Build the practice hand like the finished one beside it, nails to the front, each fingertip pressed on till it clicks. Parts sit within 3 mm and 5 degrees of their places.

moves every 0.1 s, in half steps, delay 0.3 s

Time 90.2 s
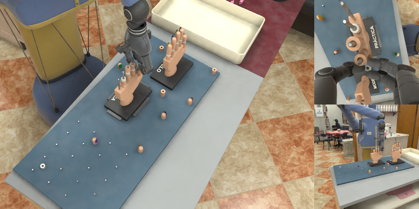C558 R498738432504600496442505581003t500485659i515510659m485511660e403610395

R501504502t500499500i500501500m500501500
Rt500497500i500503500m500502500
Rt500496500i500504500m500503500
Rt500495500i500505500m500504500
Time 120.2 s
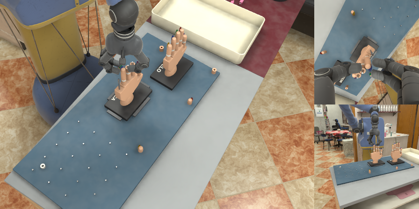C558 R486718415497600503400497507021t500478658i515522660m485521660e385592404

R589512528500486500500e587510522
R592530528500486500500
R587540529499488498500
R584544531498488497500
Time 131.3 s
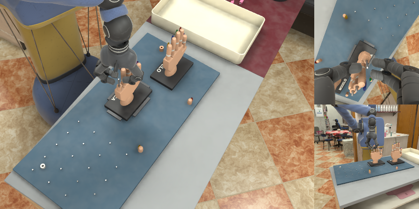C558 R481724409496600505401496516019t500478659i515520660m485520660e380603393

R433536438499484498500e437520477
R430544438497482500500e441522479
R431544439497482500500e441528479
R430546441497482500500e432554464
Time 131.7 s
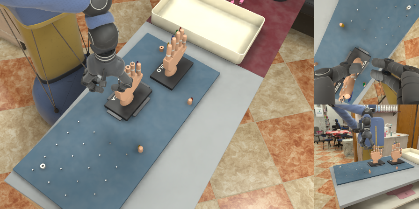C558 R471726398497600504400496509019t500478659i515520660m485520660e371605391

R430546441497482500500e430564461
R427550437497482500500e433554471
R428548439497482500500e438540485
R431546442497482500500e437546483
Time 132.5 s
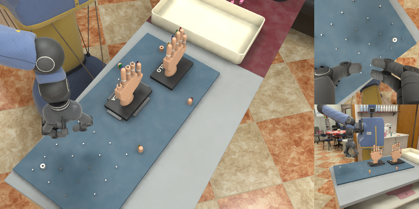C558 R440748370498600502402498481019t500478659i515520660m485520660e343622380

R434544447497484500500e442562489
R450534458497488500500e450558490
R464524469497492500500
R482508486497494500500
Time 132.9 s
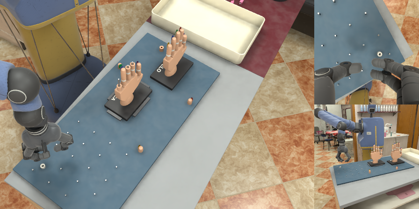C558 R426759356499600501406500467019t500478659i515520660m485520660e328634377

R493500498
hold
hold
R504508505
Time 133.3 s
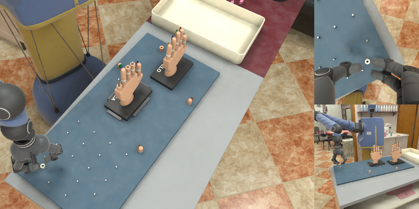C558 R418764350500600500408500461019t500478659i515520660m485520660e320642376

R504522505
R504532505
R504534505
R502526503
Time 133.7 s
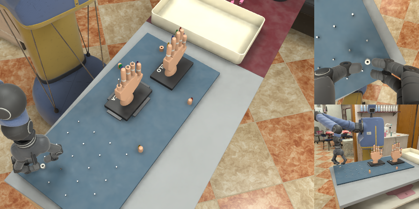C558 R419766350500600500408500461019t500478659i515520660m485520660e320642376

R501518504t500504500i500496500m500496500e500524493
R501508504t500505500m500495500e501520494
R500502503i500495500m500495500e500512497
Rt500504500i500495500m500495500
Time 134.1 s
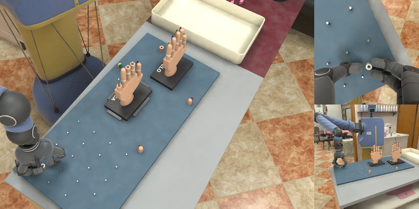C558 R419773350500600500408500461019t500478659i515520660m485520660e322646374

Ri500495500m500495500
Rt500503500i500495500m500495500
Rt500504500i500495500m500495500
Rt500499500i500500501m500498500
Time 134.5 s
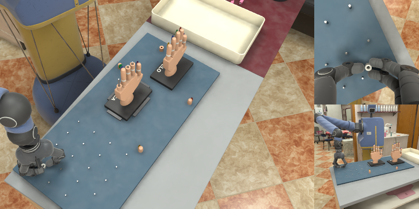C558 R419774350500600500408500461006t500484659i515514660m485513660e322648374

Rt500501499i500499499m500500499
R500496503m500500499
R501482504498502501500t500503499i500498499m500498499
R506464508
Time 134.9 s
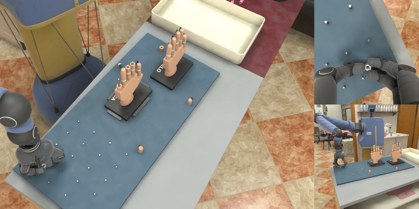C558 R419774350500600500408500461004t500485659i515512660m485510660e322648374

R521446521500506500500
R538434536500510500500
R550436550500512500500
R560440555500516500500e543466500
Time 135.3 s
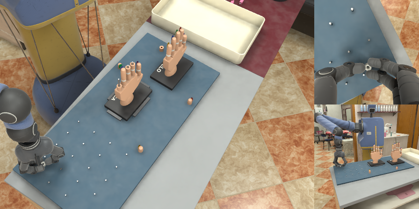C558 R421768352500600500407500464002t500486659i515512660m485509660e322645375

R562444558500516500500e551464501
R563446560500516500500e551470501
R563448563503518500500e551474501
R564446561502518499500e554472502
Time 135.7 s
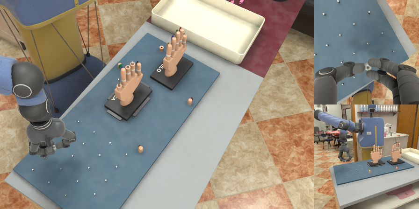C558 R432756362500600499404500473002t500486659i515512660m485509660e328639375

R566446563502516499500e555472503
R564448561502516499500e561454514
R563450560500516500500e563440523
R563448563500516500500e561450521
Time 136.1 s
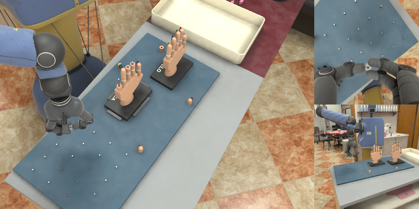C558 R445745375500600499401500486002t500486659i515512660m485509660e340631376

R563448563502516499500e558466516
R562450561502516499500e557474515
R563450563502516499500e557470519
R563450563502514499500e561450534
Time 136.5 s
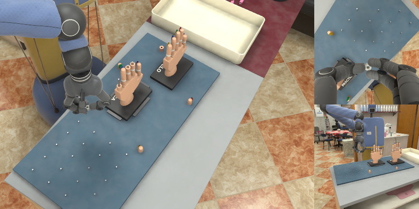C558 R459734388499600499400499498002t500486659i515512660m485509660e354619381

R560454562502512499500e556448538
R553458560500508500500
R536470548500504500500
R521480531
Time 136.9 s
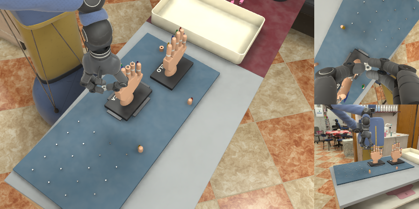C558 R473723401500600500400500510002t500486659i515512660m485509660e367610387

R509492516
R505496506
hold
hold
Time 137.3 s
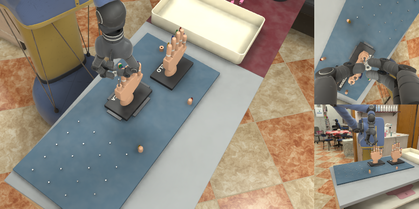C558 R480718410499600499401499513002t500486659i515512660m485509660e376604392

R508510504502490499500
R514524502502482499500
R513528500500484500500
R507526502499490498500
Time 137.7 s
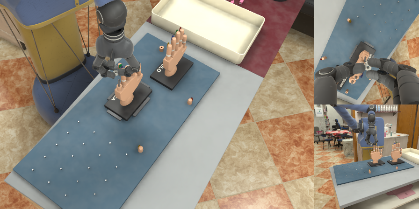C558 R481719410500600500400500510002t500486659i515512660m485509660e377605392

R502522503
R500520503e505510494
R501526504
R501534504i500498499
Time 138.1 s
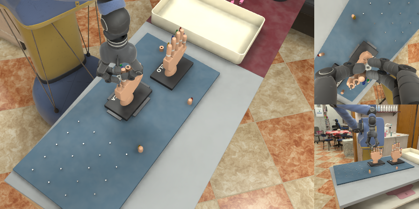C558 R483725410500600500400500501002t500486659i515512660m485509660e379607390

R500538503
R500530503
R501516504t500499500i500501500m500502500
R501506504t500495500i500505500m500507500
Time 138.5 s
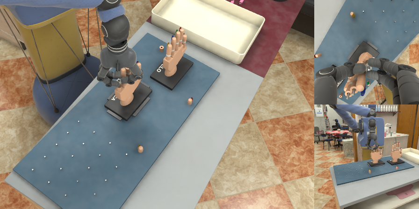C558 R483731410500600500400500501001t500487658i515511660m485509660e381610389

Rt500492500i500508500m500510500
Ri500508500m500510500
hold
Rm500502500
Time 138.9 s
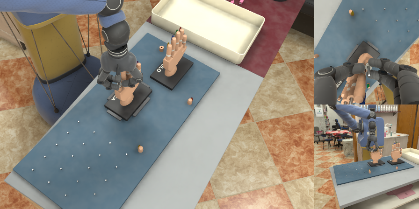C558 R483735410501600500400501501007t500484658i515514660m485513659e382612387

R501494502t500499500m500501500
R500480503500500503500i500501500
R500464503
R501450504
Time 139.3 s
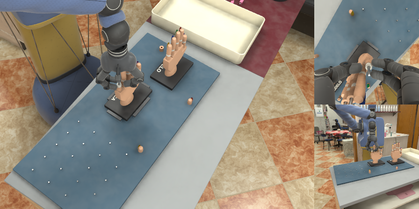C558 R483735410501600500400501501020t500478658i515520660m485520660e382612387

R498442501500502500500e487474515
R494432499500510500500e482468519
R496428501500518500500e481470517
R504440522500528500500
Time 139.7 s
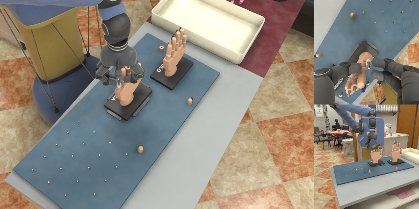C558 R483727410500600500400500502020t500478658i515521660m485521660e381609389

R518460547500538500500
R532488571501546502500
R540510588501550502500
R545530592500548500500e569518505
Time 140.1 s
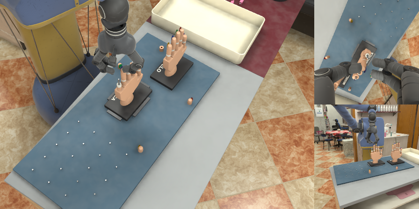C558 R483713414500600500403500523021t500478658i515521660m485521660e379602394

R545542589500546500500e575524506
R541550584500546500500e576534500
R541556580502548499500e576542497
R539560578502548499500
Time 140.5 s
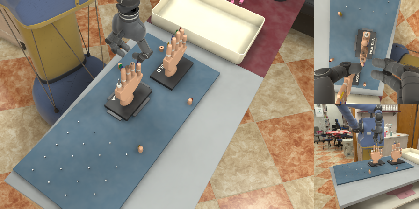C558 R491717430499600500415500553021t500478658i515521660m485521660e390603395

R538560576502546499500
R539562578502548499500
R539564578502548499500
R540562575500546497500e578550516
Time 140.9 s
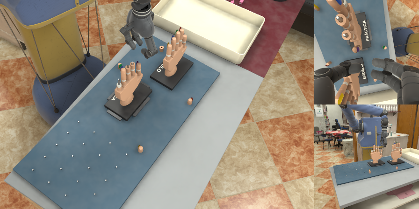C558 R501732449499600500442499582021t500478658i515521660m485521660e412613397

R541562574500544497500e578546523
R543560573500540500500e581556524
R545560572502536499500e579562525
R544560567500532497500e572554528
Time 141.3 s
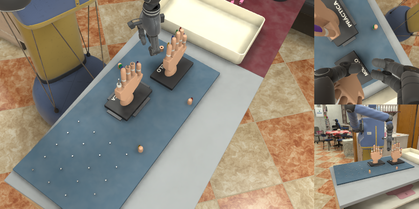C558 R508744464500600500471500596021t500478658i515521660m485521660e426622400

R539552561500528497500
R529538548500520500500
R519524531500514500500
R509510516
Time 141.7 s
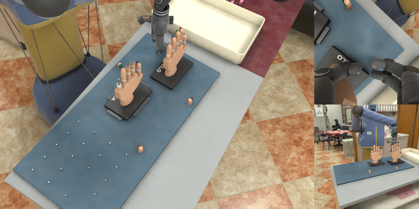C558 R518758479500600500497500600021t500478658i515521660m485521660e443633407

hold
hold
hold
hold
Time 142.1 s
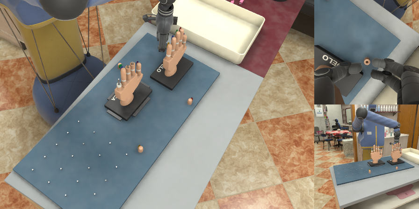C558 R522763484499600500506500600021t500478658i515521660m485521660e451639412

hold
R500512503
R498524501499500498500
R498534501
R500536503
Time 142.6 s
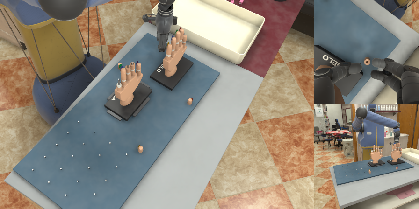C558 R522763484500600501506499600021t500478658i515521660m485521660e451640412

R500530503
R500520503t500504501i500496500m500496501
R500510503t500505501i500495500
R500504503i500495500m500495500
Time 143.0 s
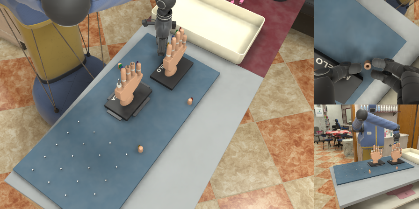C558 R521771484500600500506500600021t500478658i515521660m485521660e453645411

Rt500504500i500495500m500494500
Rt500503500i500495500m500495500
Rt500500499i500495500m500498500
Rt500498499i500495500m500500499
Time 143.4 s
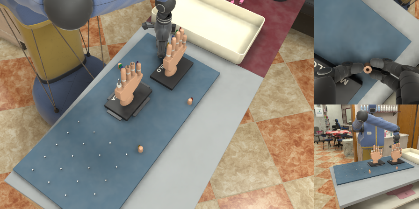C558 R521773484500600500506500600012t500482659i515517660m485517660e454646411

Ri500495500
Rt500501499i500500499m500498499
R500496503t500503499i500500499m500497499
R498482501e494482502
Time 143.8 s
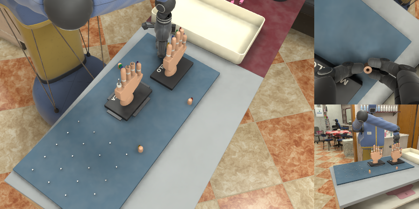C558 R521773484500600500506500600008t500483659i515511660m485514661e454646411

R496464495500496500500e486472498
R485444481500486500500i500499499
R475432467500478500500
R466430455500472500500
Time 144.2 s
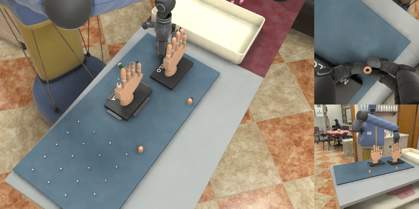C558 R521771484500600500505500600006t500483658i515511660m485514660e452642411

R463436448498468501500t500502499i500499500m500497499
R460438445498466501500t500503499e432448474
R462440446498466501500i500498500e428448475
R460442448500464503500e430456478
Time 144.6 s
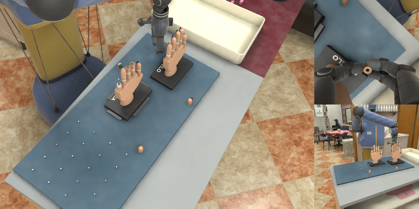C558 R515757475501600500488500599006t500483658i515510659m485514660e440631405

R463444448500464503500t500503499i500498499m500496498e430462478
R462444446498466501500e430462481
R462444446498466501500e428462482
R462444446500466503500e428464485
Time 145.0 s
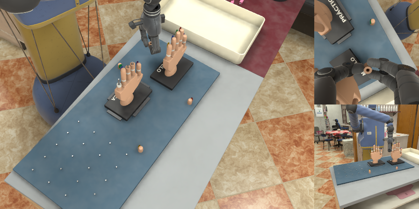C558 R508746464501600500465500594005t500484658i515510660m485514660e428623401

R462444446500466503500e427466487
R460446445498466501500e427466490
R460446445498466501500e426466491
R458446442498466501500
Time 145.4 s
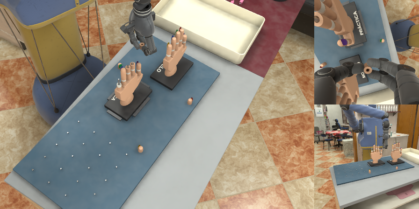C558 R499734452501600500442500581005t500484658i515510660m485514660e411614397

R457446437498466501500
R455448434498466501500
R454452430498466501500e426474501
R459464426498466501500e433454521
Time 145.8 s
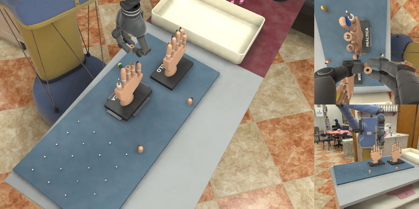C558 R490722439501600500422500563005t500484658i515510660m485514660e394607395

R467474427498466501500e446460521
R485496438498468501500e474490505
R501520449498470501500e500510493
R512528466498476501500
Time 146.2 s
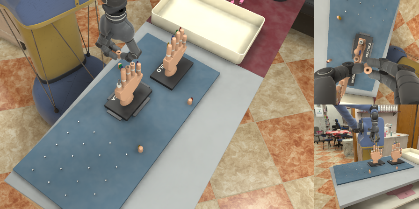C558 R480712420501600501407500538005t500484658i515510660m485514660e375598396

R513524485498484501500
R507514500497492500500
hold
hold
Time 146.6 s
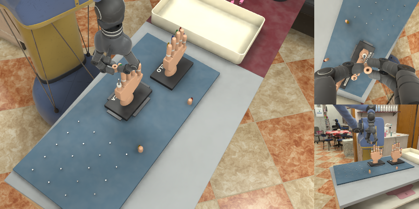C558 R480715411500600501402500519005t500484658i515510660m485514660e375599395

R500498503500500500500
Ri500499500m500495497
R502500503
R504510502504500505500
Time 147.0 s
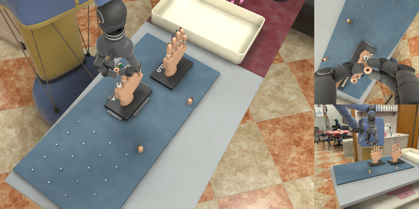C558 R481717410500600500401500516005t500484658i515510660m485514660e376600395

R507522500506500508500
R508528501505500506500
R504526502504500505500
R501520502
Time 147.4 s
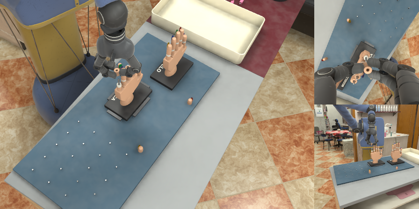C558 R481719410498600502401497515005t500484658i515510660m485513660e380602394

R500516503
R501520504
R501526504
R500526503e506514491
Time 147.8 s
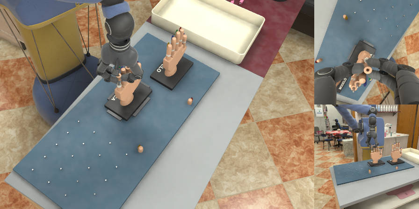C558 R482725409495600505401494515005t500484658i515510660m485513660e382604393

R501520502t500502499m500496498e505510494
R501512504t500501500i500499500m500499500
R500504503t500499500i500501500m500501500
R500500503t500498500i500502500m500502500
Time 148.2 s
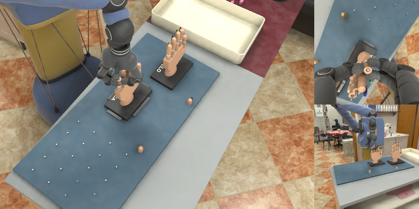C558 R482730410495600505401494515005t500484658i515510660m485513660e384607391

Rt500496500i500504500m500503500
Rt500495500i500505500m500504500
Rt500495500i500510500m500506500
Rt500498500i500508500m500504500
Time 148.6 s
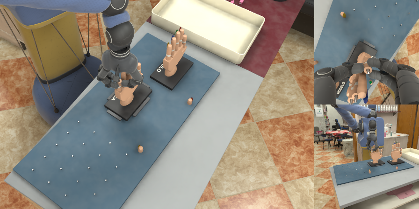C558 R482732410495600505401494515007t500483658i515511660m485515660e384608391

hold
Rt500501500i500501500m500499500
R500488503t500498500i500502500m500502500
R500472503t500498500
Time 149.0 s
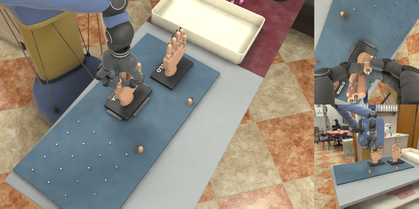C558 R482732410495600505401494515020t500478658i515520660m485521661e384608391

R500458500
R500452497499498498500
R501462479499494498500
R503482455499490498500
